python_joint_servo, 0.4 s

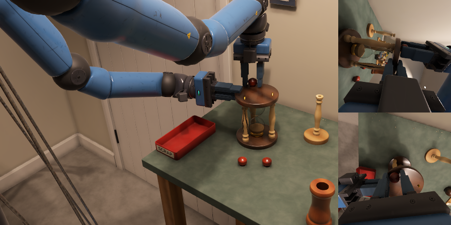R joints -20 48 44 0 -92 167, 658 -8 168, 0 0 -100, 54 -84 0, 31. L joints -2 18 50 101 -64 -24, 609 4 146, 45 -89 0, 0 0 100, 13. Torso joints 787. Base. Camera -96 -718 718, 46 72 -52, 79 -60 -12
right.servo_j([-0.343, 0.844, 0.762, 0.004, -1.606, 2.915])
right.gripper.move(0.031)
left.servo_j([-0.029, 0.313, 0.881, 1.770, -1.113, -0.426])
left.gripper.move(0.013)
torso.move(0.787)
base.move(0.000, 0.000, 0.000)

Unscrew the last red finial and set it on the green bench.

right.servo_j([-0.343, 0.845, 0.759, 0.004, -1.604, 2.896])
right.gripper.move(0.000)
left.servo_j([-0.029, 0.313, 0.880, 1.770, -1.112, -0.424])
left.gripper.move(0.000)
